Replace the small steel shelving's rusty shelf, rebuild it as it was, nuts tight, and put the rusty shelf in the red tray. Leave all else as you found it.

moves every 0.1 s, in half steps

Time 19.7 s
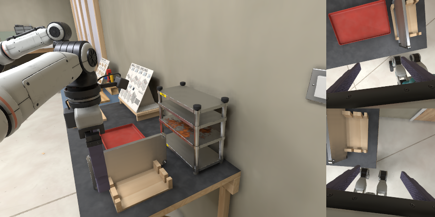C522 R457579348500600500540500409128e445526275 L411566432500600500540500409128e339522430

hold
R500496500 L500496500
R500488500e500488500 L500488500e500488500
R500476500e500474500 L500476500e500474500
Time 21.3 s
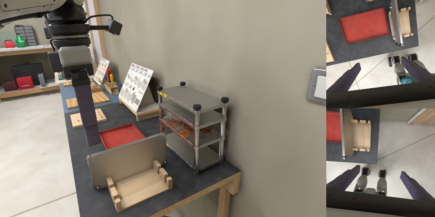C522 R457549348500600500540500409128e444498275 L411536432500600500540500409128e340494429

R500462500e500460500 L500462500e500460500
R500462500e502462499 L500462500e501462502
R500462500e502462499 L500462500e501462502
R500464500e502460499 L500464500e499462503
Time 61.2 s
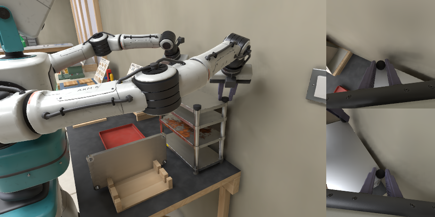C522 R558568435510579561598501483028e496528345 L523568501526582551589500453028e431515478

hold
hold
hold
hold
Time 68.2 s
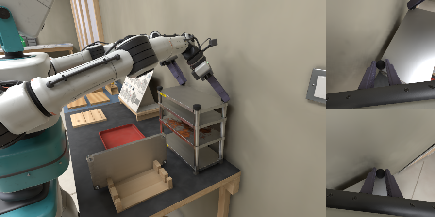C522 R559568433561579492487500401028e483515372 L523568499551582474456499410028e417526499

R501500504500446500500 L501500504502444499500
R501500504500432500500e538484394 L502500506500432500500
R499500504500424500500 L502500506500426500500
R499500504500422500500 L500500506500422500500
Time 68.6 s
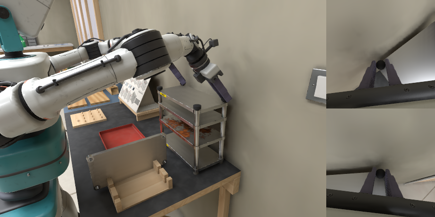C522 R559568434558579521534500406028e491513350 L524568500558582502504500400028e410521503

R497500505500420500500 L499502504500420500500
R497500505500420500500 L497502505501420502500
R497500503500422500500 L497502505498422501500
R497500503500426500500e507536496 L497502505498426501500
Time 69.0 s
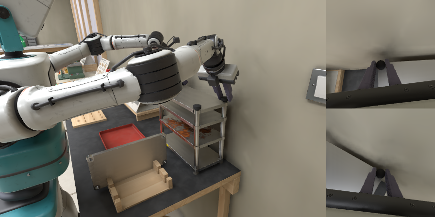C522 R558568435535579550582500442028e495521337 L523568501546582534560500420028e419515494

R497500503500430500500 L497502505500432500500
R497500503499436498511 L497502503500436500511
R497500503501458497500 L497502503500456500500
R499500503502484499500
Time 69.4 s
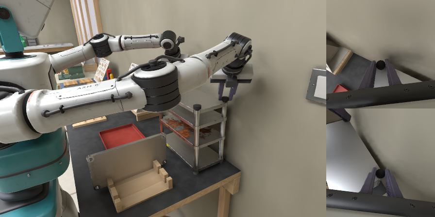C522 R558567435510579561599500484028e495527345 L523568501526582551589500455032e431516478

hold
hold
hold
L501498497500502500500
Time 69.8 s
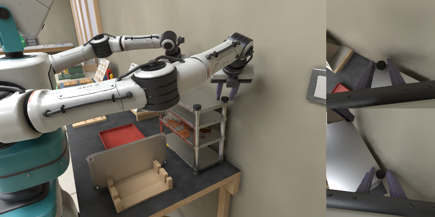C522 R558568435509579561599500485039e495527346 L523568501526582551589500455039e431516478

R504500499497522499500 L502498499500522500500e478488530
R504500499497550499500e505492448 L504500499500550500500
R500498500500564500500 L501500497500564500500
R502498499502568499500 L501500497498570501500
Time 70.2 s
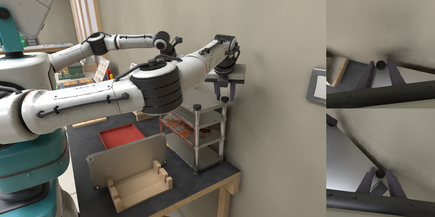C522 R558568435528579555589500455039e496525338 L523568501540582541571500430039e423514490

R505500496501574502500 L503500497498572501500e441514565
R503502497501576502500 L503502495497574499500
R501500497500576500500 L503500495500578500500
R503500495500578500500e480472577 L501500497500578500500
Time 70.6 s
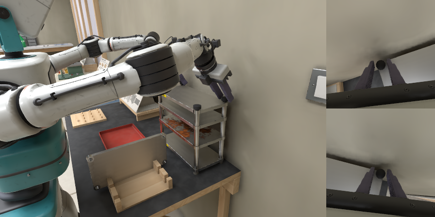C522 R559568434553579531552500414039e494517344 L524568500556582512522500402039e412519502

R503500495500578500500 L501500497500576500500
R503498495500574500500 L499502496500572500500
R501500496500570500500 L501502496500570500500
R499502496500556500461 L501500496502556499461
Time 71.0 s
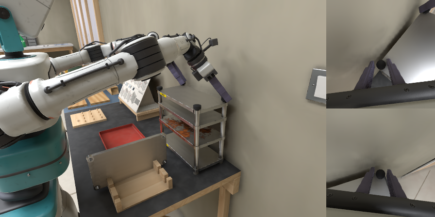C522 R559567433561579498497500400039e487516366 L524568499554582480467499406039e414526501

R497502499500528500500 L499500496502528499500
hold
hold
L501500502500500500500
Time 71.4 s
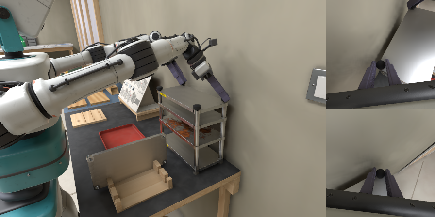C522 R559568433561579490484500401028e484518373 L523568499551582474455500411028e417527499

hold
R503500501500486500500e513486473 L501500502500486500500e484490509
R503500503500458500500 L501500504502458499500
R501500504502438499500 L501500504502438499500
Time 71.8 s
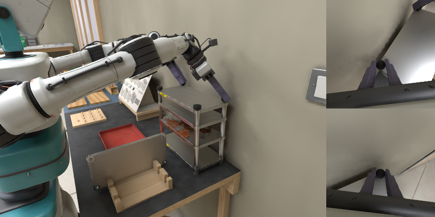C522 R559568433561579499499499400028e487515366 L524568499554582482469500405028e414525502

R499500504502428499500 L502500506500428500500
R499500504501424502500e529508397 L500500506500424500500
R497500505501420502500 L500500506500422500500
R497500505500418500500 L500500506498420501500e534460460
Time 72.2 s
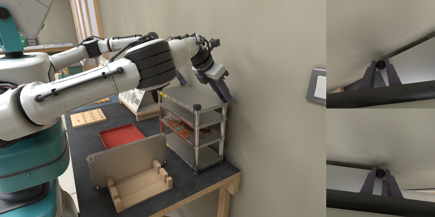C522 R559567434552579533554500416028e494517343 L524568500556582514525500403028e412518501

R497500505500422500500 L497500505500422500500
R497500505500424500500 L497500505500424500500
R497500503500428500500 L497500505498428501500
R497500503500432500500 L497500503500432500500
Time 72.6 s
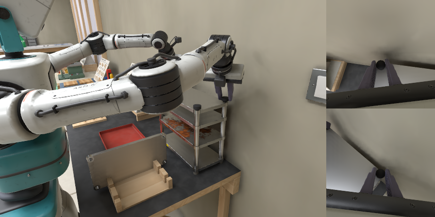C522 R558567435525579556591501459028e496526339 L523568501538582542574500433028e424514488

R497500503501442497511 L497500503500442500511
R496500501501468497500 L499500503500468500500
hold
hold
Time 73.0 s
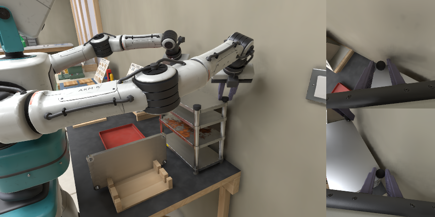C522 R558567435509579561599500485028e495528346 L523567501525582551590500456039e431515478

hold
R502502499
R502502499500508500500 L502502499500508500500
R504500501500532500500e503486463 L502500499500532500500e466486546
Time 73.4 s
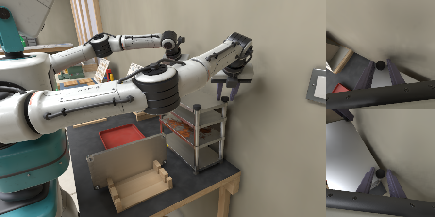C522 R558568435511579561598500483039e496528345 L523568501527582550588500453039e431515479

R504498499500554500500 L501498497500554500500
R499498498500564500500 L499498498499564498500
R502500499500570500500 L501500497499570498500
R506500498501574502500 L503502497498574501500e443514560
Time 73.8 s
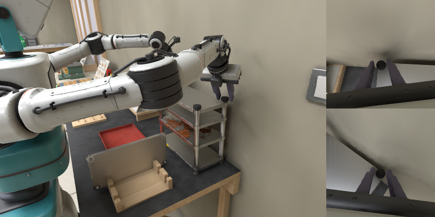C522 R559568435537579549580499440039e495522337 L523568501547582533558500418039e418515495

R503500497501576502500e486458542 L503500495498576501500
R503500495500578500500 L503498495500578500500
R503498495500578500500 L501500496500578500500
R503500495501576502500 L501502497500574500500
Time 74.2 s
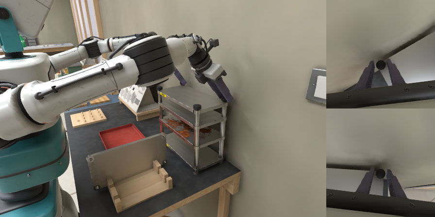C522 R559567434558579521534500406039e492515351 L524567500557582501502499400039e411521503

R503500495500572500500e463496604 L501502497500570500500
R501500496500568500461 L501500496502568499461
R499498498500548500500 L499500496502548499500
R497502499 L499502496500520500500
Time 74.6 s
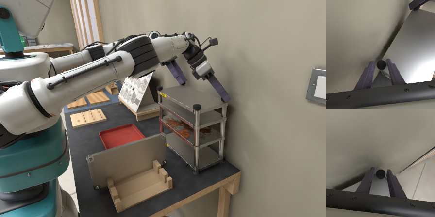C522 R559567434560579492486500401039e484516372 L523568499552582475457499410039e417526499

L499500498502504499500
hold
L501500502500500500500
R500500500
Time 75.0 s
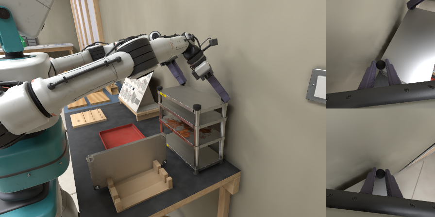C522 R559567433561579491485500401028e483517373 L523568499551582474455499411028e417526499

R501500502500480500500 L501500502500480500500
R501500504500452500500 L501500504502450499500e461482531
R501500504500434500500 L501500504502434499500
R499500504500426500500 L502500506500428500500
